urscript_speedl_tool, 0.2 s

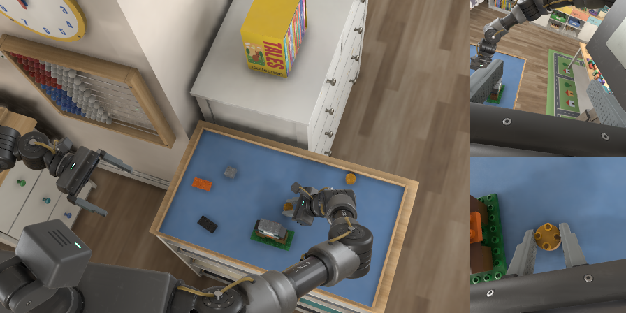R -62 1585 532, -61 76 24, 36 0 93, 31. L -446 1088 429, 87 28 -41, -40 -11 -91, 110. Camera 1615, -13 90 41, 99 15 0

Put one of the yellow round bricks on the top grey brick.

speedl(in_tool([0.038, -0.003, -0.048, 0.00, 0.00, 0.00]), a=5) # right
rq_move(255) # right
speedl(in_tool([0.000, 0.000, 0.000, 0.00, 0.00, 0.00]), a=5) # left
rq_move(0) # left
